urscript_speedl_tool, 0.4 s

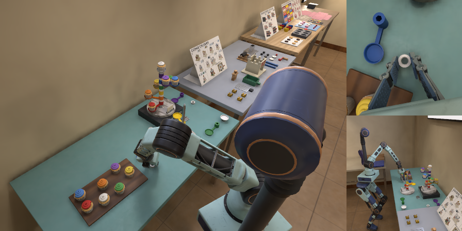R -75 963 734, 8 90 43, 98 0 -20, 29. Base. Camera 996, 3 64 76, 100 -4 0

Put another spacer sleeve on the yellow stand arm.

speedl(in_tool([0.072, 0.012, -0.096, -0.01, -0.10, 0.03]), a=5)
rq_move(254)
set_base([0.000, 0.000, 0.000])
